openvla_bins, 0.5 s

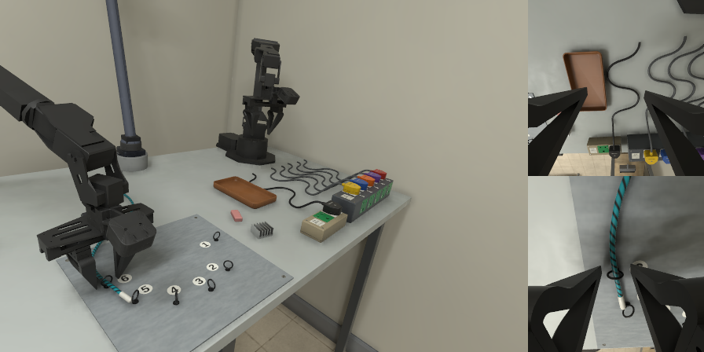R -250 161 481, -9 94 34, 62 -22 75, 34. L -8 -136 926, -14 93 33, 73 -13 67, 66. Camera 368, 13 -93 -34

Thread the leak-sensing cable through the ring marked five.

137 133 122 157 123 163 128 128 128 128 128 128 128 255
